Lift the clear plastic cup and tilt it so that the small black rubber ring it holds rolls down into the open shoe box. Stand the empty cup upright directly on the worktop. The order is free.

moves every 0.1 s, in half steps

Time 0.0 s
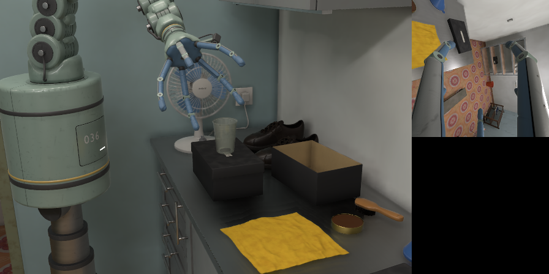C518 R499560513536550421423467445182t500400692i595469692m559581692r441581692l405469692e451472576

hold
R500500506500498500500t500506500i494502500m497495500r503495500l506502500
R501500516501496501500t500512500i489504500m493491500r507491500l511504500
R501500535506492503500t500511500i489503500m493491500r507491500l511503500
R503502557508488506500t500508500i490503500m494491500r506491500l510503500
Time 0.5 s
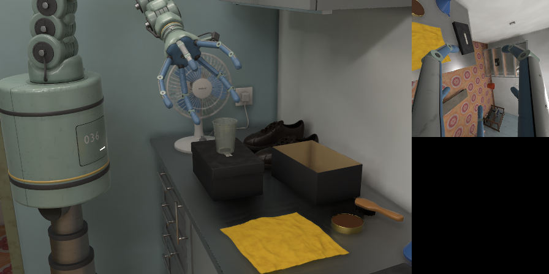C518 R499560518539552424426468441163t500412692i583473692m551571692r449571692l417473692e449471577

R504504569508486506500t500506500i490503500m494491500r506491500l510503500
R504506572508486506500t500505500i490503500m494491500r506491500l510503500
R505506571508486506500t500506500i490503500m494491500r506491500l510503500e491486557
R504508566507488504500t500507500i490503500m494491500r506491500l510503500e498486600
R502506559504492504500t500508500i490503500m494491500r506491500l510503500e498496617
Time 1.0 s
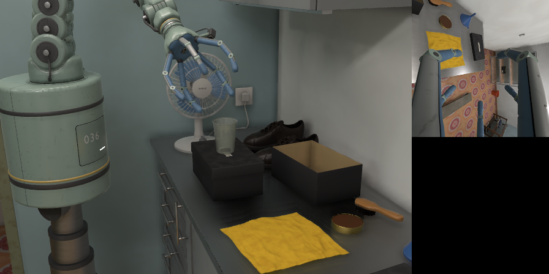C518 R501562538545558432436468430132t500423692i567478692m541557692r459557692l433478692e446467592

R503506554504492504500t500508500i496501500m498497500r502497500l504501500e491500590
R504506550506492503500t500509500i496501500m498497500r502497500l504501500e487498549
R504506552507492504500t500509500l503501500e487494524
R505510574508490506500t500505500i488504500m492489500r508489500l512504500
R507516600508486506500t500498500i499500500m500499500r500499500l501500500
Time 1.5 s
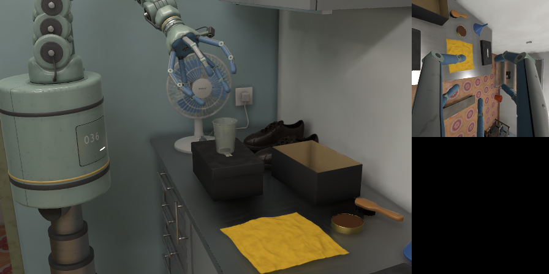C518 R502564553547563438442470424114t500435692i560481692m537551692r463551692l441481692e444467607

R506522615510482507500t500499500i499500500m500500499r500500499l500500499
R506524615510482507500t500502500i505498500m503505500r497505500l495498500
R508526613510482507500e503504534
R508530613510482507500m501501500r499501500e505506540
R512532609513480507500e508510537
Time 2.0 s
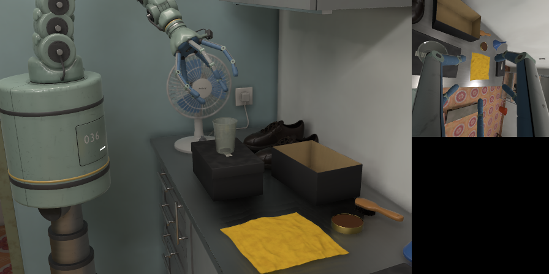C518 R505572588552572453458474413116t500436692i561480692m538552692r462552692l439480692e444467616

R512534603513480507500
R511536588513480507500
R510536569511482506500
R507528544510486504500
R506518525507490504500
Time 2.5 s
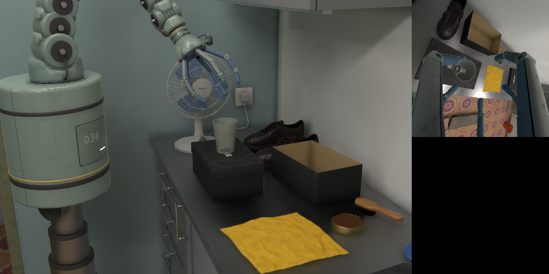C518 R507581607554578467472479406116t500436692i561480692m538552691r462552691l439480692e447471624

R503508511
hold
hold
hold
hold
R501500499
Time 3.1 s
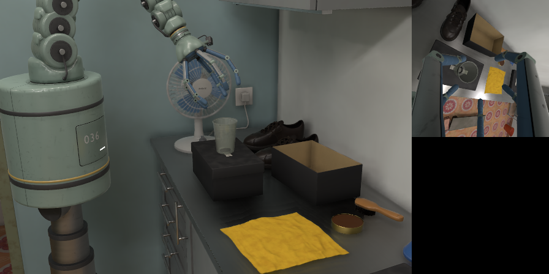C518 R508582608553579470475481405116t500436692i561480692m538552691r462552691l439480692e447471623

hold
R503500500
hold
hold
hold
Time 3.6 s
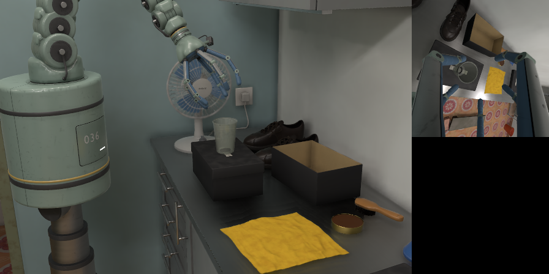C518 R508582608553579470475481405116t500436692i561480692m538552691r462552691l439480692e448472623

R503508500
R507520499
R514538497
R517558497e524552544
R514580497e534570545
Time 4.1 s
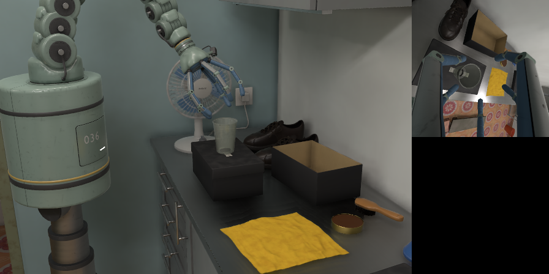C518 R511592608553579469474480405116t500436692i561480692m538552691r462552691l439480692e452479629

R513588496e547578527
R509582497
R504566499
R501542501
R499528501
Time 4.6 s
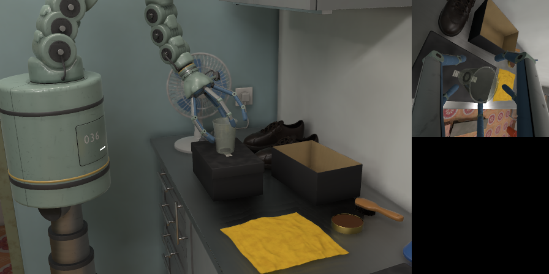C518 R513610607553579469474481405116t500436692i561480692m538552691r462552691l439480692e462495632

R500514500
R500506500
R500502500
hold
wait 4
R497500500
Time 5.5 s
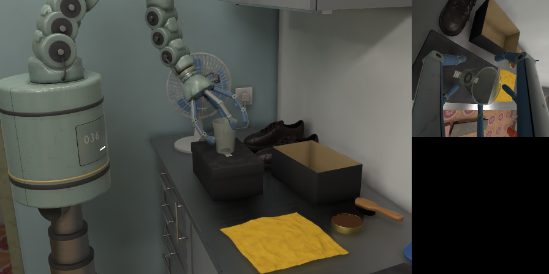C518 R513612607554579470475481405116t500436692i561480692m538552691r462552691l439480692e464497632

hold
R500500500
hold
Rt500503500i498501500m498498500r502498500l502501500
Rt500506500i496501500m497496500r503496500l504501500
Rt500505500m497496500r503496500l504501500
Ri496501500m497496500r503496500l504501500
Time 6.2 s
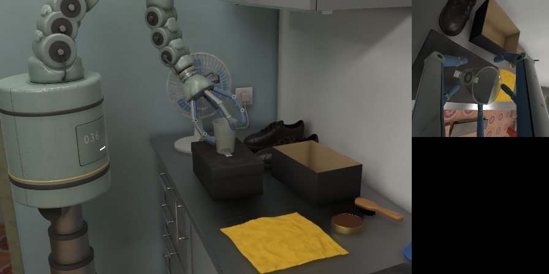C518 R512612607553579470475481405106t500441692i558481692m535548691r465548691l442481692e464497632

Ri496501500m497496500r503496500l504501500
Ri496501500m497496500r503496500l504501500
Rt500504500i496501500m497496500r503496500l504501500
Ri495501500m497496500r503496500l505501500
Rt500505500i495501500m497496500r503496500l505501500
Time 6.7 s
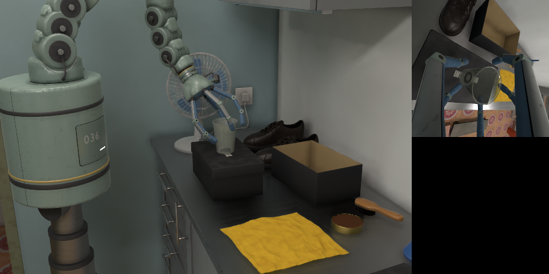C518 R512612607553579470475481405093t500445692i551483692m531542691r470542691l449483692e464497632

Rt500505500i495502500m497496500r503496500l505502500
Rt500505500i495502500m497496500r503496500l505502500
Rt500505500i495502500m497496500r503496500l505502500
Rt500505500i495502500m497496500r503496500l505502500
Rt500505500i495502500m497496500r503496500l505502500
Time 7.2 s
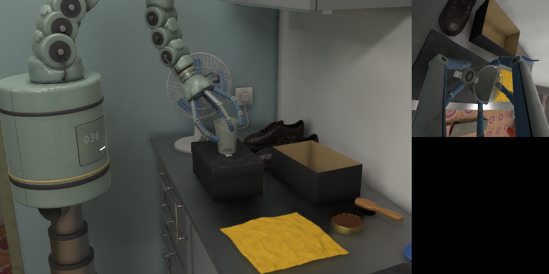C518 R512612607553579470475481405078t500453692i544486692m526536691r474536691l455486692e464497632

Rt500505500i495502500m497496500r503496500l505502500
Rt500506500i495502500m497496500r503496500l505502500
Rt500506500i494502500m500499500r503496500l501500500
Rt500506500i500500499r503496500
Rt500506500i500500499r503496500
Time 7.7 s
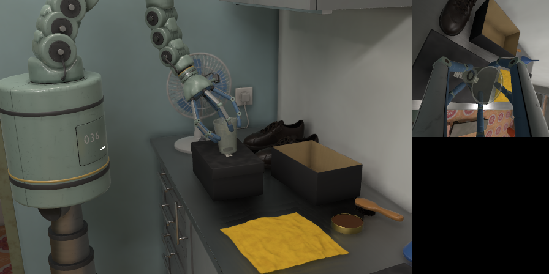C518 R512612607553579470475481405067t500461692i541487692m525534692r478531692l457486692e464497632

Rt500502499i498501499m499499500r500499500l502501499
Rt500505498i491503498m495493498r504494498l508503498
Rt500508498i487504498m492489498r507490497l512504498
Ri489504498m493491498
Rt500508498
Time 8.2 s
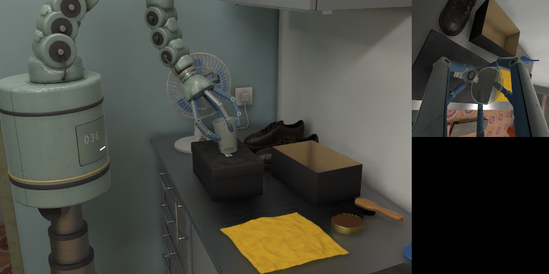C518 R512612607553579470475481405064t500462691i538488691m524532691r479530691l459487691e464497632

R500498500l510503498
R500494500m494493498
R500490500
R503482500
R510470501499498499500
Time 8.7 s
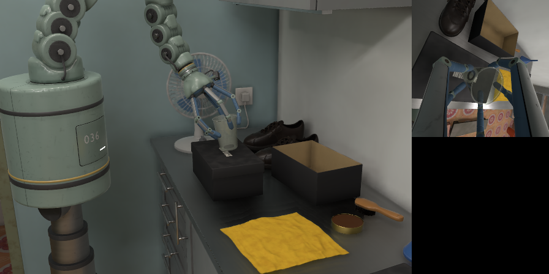C518 R513608607554579470475481405063t500462691i538488691m523532691r479529691l459487691e462495632

R535454502499490499500
R564448502497482500500
R590460503493474499500
R607476506490466496500
R616488506486460494500
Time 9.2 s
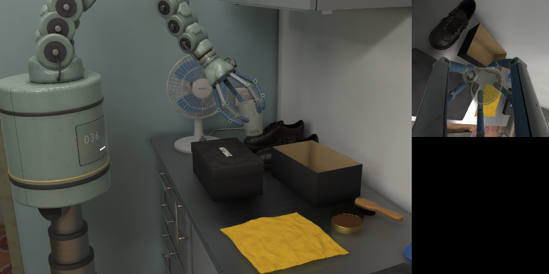C518 R532599609560576476492476403063t500462691i538488691m523532691r479529691l459487691e464490630

R615498505483458494500
R613498506479454490500
R607502503476450490500
R598508502470448490500
R593508503468446487500
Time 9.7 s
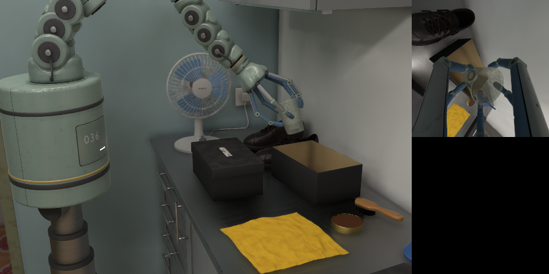C518 R564599611573568490534452419063t500462691i538488691m523532691r479529691l459487691e478499622

R579514503463448486500m494494499r506491498
R572514502462450484500m494494498r506491497l510504498
R555516505466456486500m494494498r506491497l510504498
R541514504472464489500m494494498r505491497l510504498
R527508502480476491500m494494499r505491498
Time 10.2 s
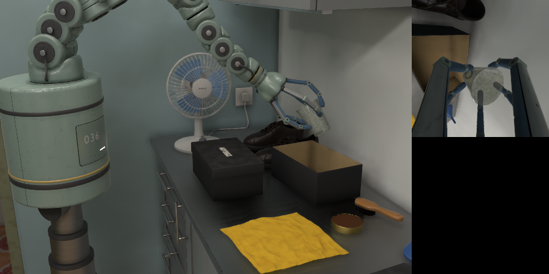C518 R580602612581558500552428455063t500462691i538488691m523532691r479529691l459487691e486511613

R514508500487484496500m494494499r505491498l510504498
R507504501494492497500t500507499m494494499r505491498l510504498
R503500500m494494499r505490498
Rm494494499r505490498
Rm494494498r505490497l510504498
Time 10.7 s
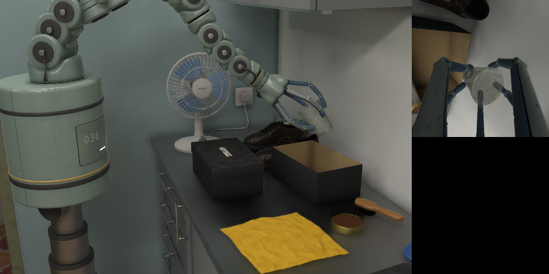C518 R581602612582557502553425461063t500462691i538488691m523532691r479529691l459487691e487514611

R501500499499500499500m494494498r505490497l510504498
R501500499493498499500m494494498r505490497l510504498
R503500497486494500500m494495499r505491498l510504498
R504500493473490498500i491502498m494495499r505491498l510504498
R507500490459486498500m494495499r505491498l510504498
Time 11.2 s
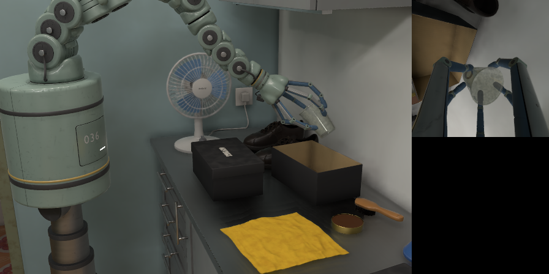C518 R582603611583556498554420476063t500462691i538488691m523532691r479529691l459487691e487515612

R507500490445482498500m494494499r505490498l510504498
R507500487436478501500m494494499r505490498l510504498
R506504486431474504500m494494499r505490498l510504498
R506504486431474504500m494495498r505490497l510504498
R506506489431474504500m494495498r505490497l510504498
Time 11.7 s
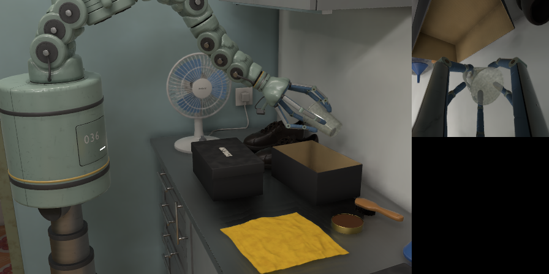C518 R584603606584552484554424537063t500462691i538488691m523532691r479529691l459487691e489517617

R504504490431474507500m494495498r505490497l510504498
R503506492431476507500i491502499m494495499r504491498l510504498
R504504493431476507500i491502499m494495499r504491498l510504498
R504504493429476505500m494495499r504491498l510504498
R503506494431476504500i491502498m494495499r505490498l510504498
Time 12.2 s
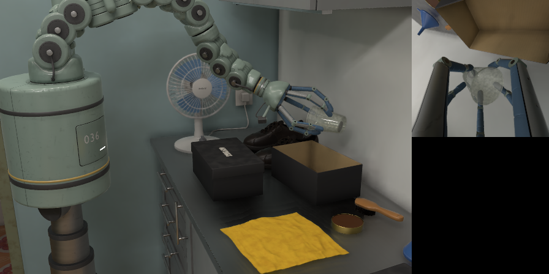C518 R585603603586543472543468584063t500462691i538488691m523532691r479529691l459487691e490524622

R501506496429478500500i491502498m494495499r505490498l510504498
R500508497429482497500i491502498m494495499r505490498l510504498
R501506499429486488500i491502498m494495499r505490498l511504498
R500510500434490478500i491502498m494495499r505490498
R500510500445494470500i491502498m494495499r505490498
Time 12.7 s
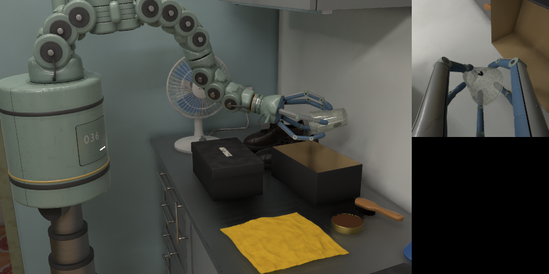C518 R586604602593515465531523592063t500462691i538488691m523532691r479529691l459487691e489543626

R499512501459498467500i491502498m494495498r505490497
R500508500476500470500i491502498m494495498r505490497
R499504499487500479500i491502499m494495499r505490498
R499500499496500487500i491502498m494495499r504491498l511504498
Rt500508498i491502498m494495499r504491498l511504498
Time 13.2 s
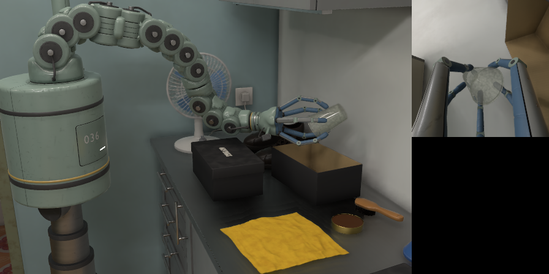C518 R586603602593492464536532588063t500462691i538488691m523532691r479529691l459487691e487565625

Ri491502498m494495499r505490498l511504498
Ri491502499m494495499r505490498l511504498
Ri491502499m494495499r504490498l511504498
Ri491502499m494495499r504490498l511504498
R497498497506498503500i491502499m494495499r504490498l511504498
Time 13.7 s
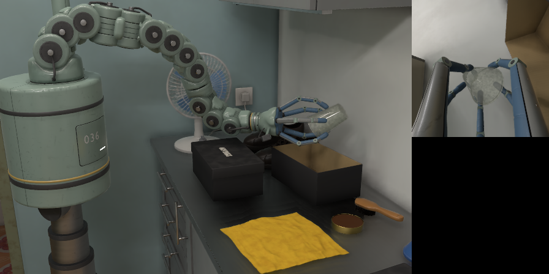C518 R586604602593492465536531588063t500463691i538488691m524532691r479529691l459487691e487565625

R493496496514496506500i491502498m493495499r505490498l511504498
R486492489528496511500i491502498m493495499r505490498l511504498
R479492484541496516500i491502498m493495499r504490498l511504498
R472486474554498517500i492502498m493495498r504490497l511505498
R463486469562500517500i492502498m493495498r504490497l511505498
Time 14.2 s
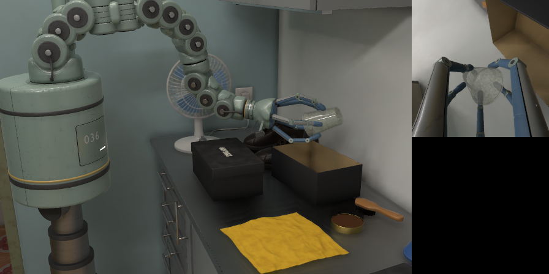C518 R580603598594514470530502595063t500463691i538488691m523532691r479529691l459487691e487546624

R458490463568502517500i492502498m493495498r504490497l511505498
R455492460571506515500t500507499i492502499m494496499r504490498l511505498
R452492457572512513500i492502499m494496499r504490498l511505498
R452492457569514513500i492502498m494496499r504490498l511505498
R451494456569518513500i491502498m494496499r504490498l511505498
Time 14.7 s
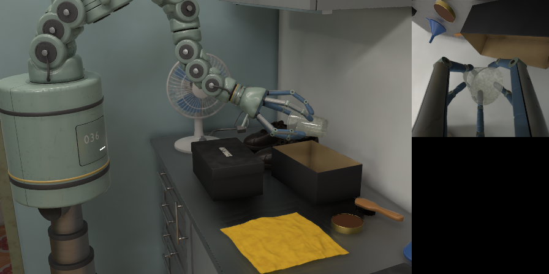C518 R567602588589541481540449576063t500462692i538488691m523532691r479529691l459487691e482522614

R449498454569522513500i491502498m494496499r504490498l511505498
R448498459568524512500i492502498m494496499r504490498l511505498
R446498457566526513500i492502498m494496499r504490498l511505498
R446500457565528515500i492502498m494496499r504490498l511505498
R448500456564530513500i492502499m494496499r504490498l511505498
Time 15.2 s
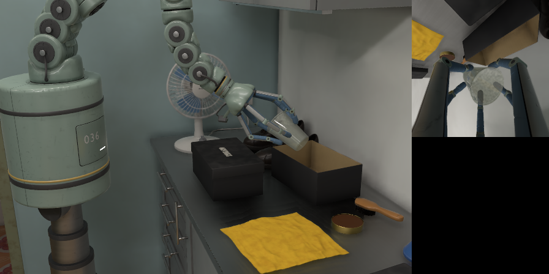C518 R552602577580559491559423522063t500462692i538488691m523532691r479529691l460487691e479505589

R447500454562532514500i492502499m494496499r504490498l511505498
R445500453559532517500i492502499m494496499r504490498l511505498
R447498452558536519500i491502498m494496499r504490498l511505498
R444504452556538520500i492502498m494496499r504490498l511505498
R442508450554540523500i492502498m494496499r504490498l511505498
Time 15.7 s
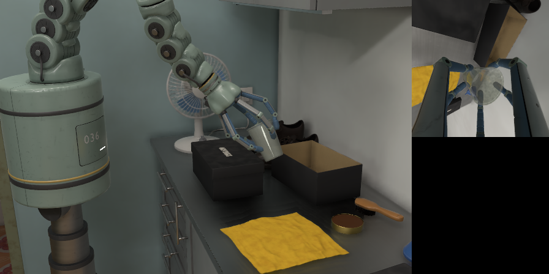C518 R536604565568573501568437461063t500462692i538488691m523532691r479529691l460487691e465499555

R441510449551542523500i492502499m494496499r504490498l511505498
R441514449547544524500i492502499m494496499r504490498l511505498
R441524449545544526500i492501499m494496499r504490498l511505498
R445550453539542526500i492502498m494496499r504490498l511505498
R451576459531538523500i492502498m494496499r504490498l511505498
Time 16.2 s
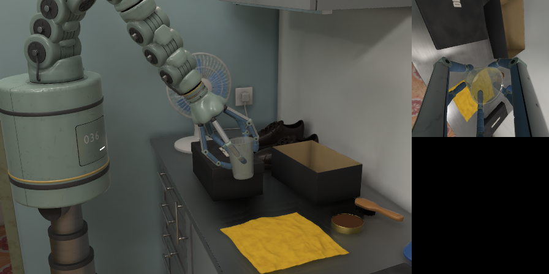C518 R521611554555583509554473421063t500462692i538488691m523532691r479529691l460487691e452500538

R470596473518526516500i492502498m494496499r504490498l511505498
R486604489508512509500i492501499m494496499r504490498l511505498
R494590497i492501499m494496499r504490498l511505498
R497566497i492501499m494496499r504490498l511505498
R501540499i492501498m494496499r504490498l511505498
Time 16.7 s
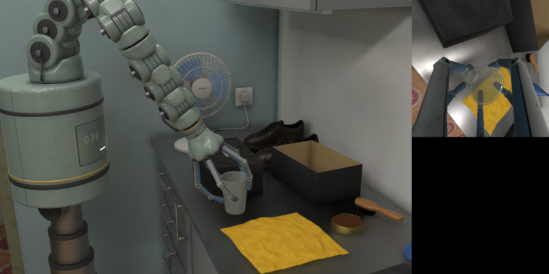C518 R516636550550586511546484413063t500462692i538488691m523532691r479529691l460487691e452521533

R500524500i492501498m494496499r504490498l511505498
R500514497i492501498m494496499r504490498l511505498
R499510499i492501499m494496499r504490498l511505498
Ri491501499m494496499r504490498l510505498
Ri491502499m494496499r503490498l509504498
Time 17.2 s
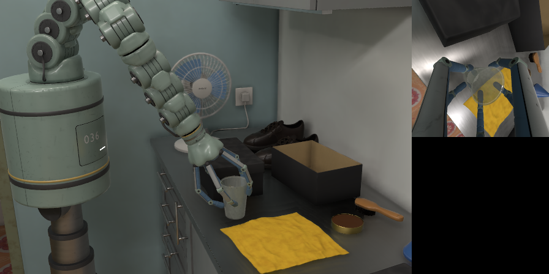C518 R516638550550586510546484413063t500463692i539487691m524532691r479529691l460487691e452525535

Ri491502498m493496498r503490498l509504498
Ri491502498m493496498r503491498l509504498
Rt500506499i493501499m495497499r502493499l507503499
R501500501t500502500i498500500m498499500r501498500l502501500
Rt500499500i501500500m500501500r500501500l499500500
R500498500t500499500i501500500m501501500r499501500l499500500
R500494500t500498500i502499500m501502500r499501500l498499500
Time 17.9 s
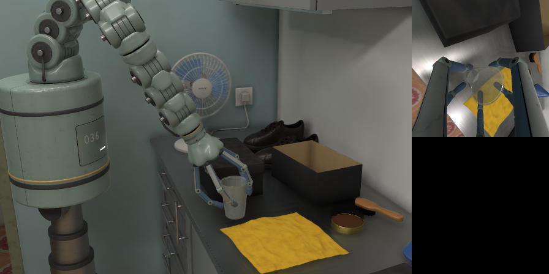C518 R516638550549586510546484413066t500461692i540487691m524534691r478530691l459487691e452525535

R503488500t500498500i502499500m501502500r499502500l498499500
R503484500t500493500i505498500m503504500r496506500l495498500
R500476500t500488500i510497500m506509500r493510500l490497500
R499466499t500485499i514495500m509512500r490513500l486495500
R497454500t500484499i517495500m510514500r489515500l484495500
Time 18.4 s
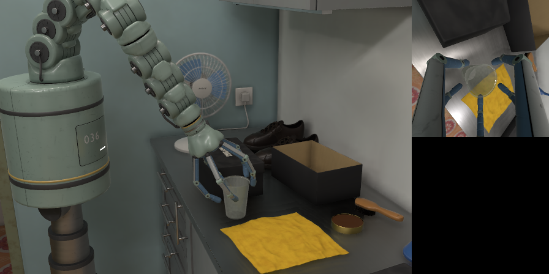C518 R516631550550586509546483413096t500445691i553483691m532545691r469543691l446482691e453519533

R496442501t500485500i515495500m509513500r490514500l485495500
R492426500500500500500i508497500m505507500l492497500
R483416497i502499500l498499500
R470416496
R465420493
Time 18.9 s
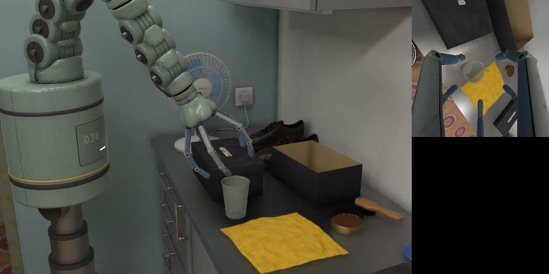C518 R511610549550586509545483412121t500433692i564479691m539554691r461554691l436479691e448499534

R462430493
R463442491
R472458491
R480476497
R492490500
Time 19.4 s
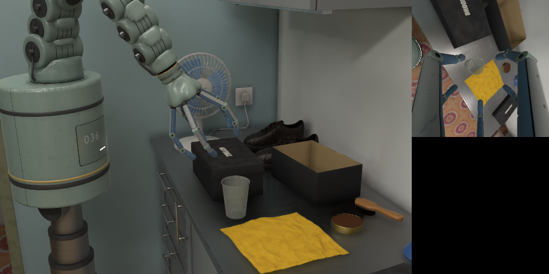C518 R503599547550586509545483413121t500433692i564479691m539554691r461554691l436479691e438486535

hold
R500500500
hold
hold
hold
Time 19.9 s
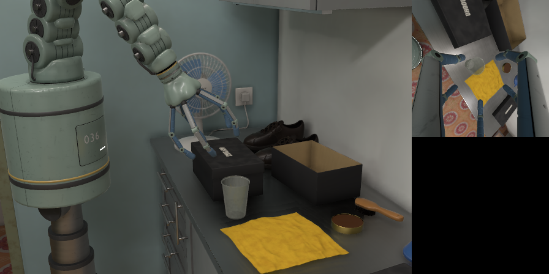C518 R503599547550586509546483413121t500433692i564479691m539554691r461554691l436479691e437485535

hold
hold
hold
hold
hold
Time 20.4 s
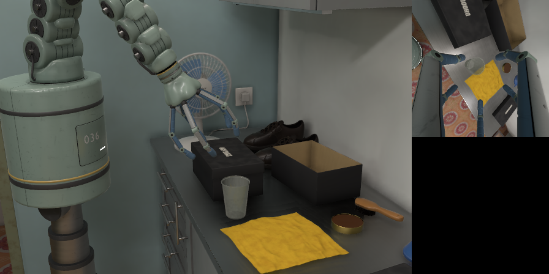C518 R503599547550586509546483413121t500433692i564479691m539554691r461554691l436479691e437485535

done
